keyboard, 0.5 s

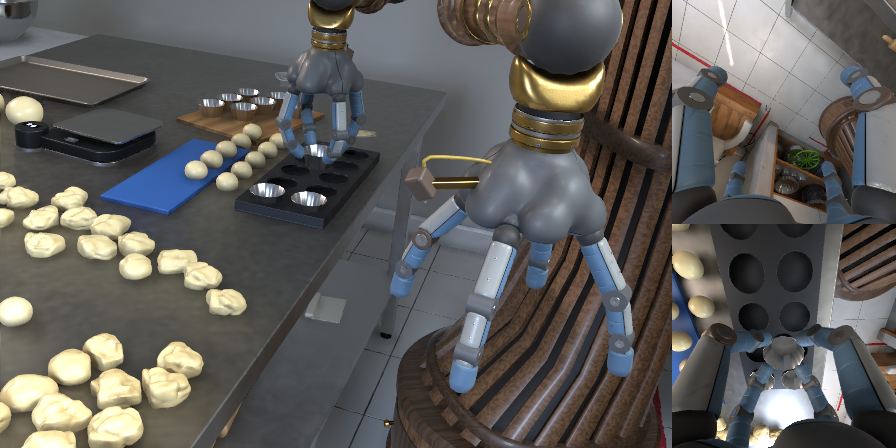R 13 454 1289, 0 100 2, 43 1 -90, 56, tips 0 -39 178, 37 0 178, 0 37 179, -38 0 178. L 199 378 626, 0 100 0, -87 0 50, 195, tips 0 110 179, 110 0 179, 0 -110 179, -110 0 179. Base. Camera 543, 4 42 90, 100 -9 0

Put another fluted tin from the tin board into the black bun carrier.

R> d9 f47 s33 q1 x15
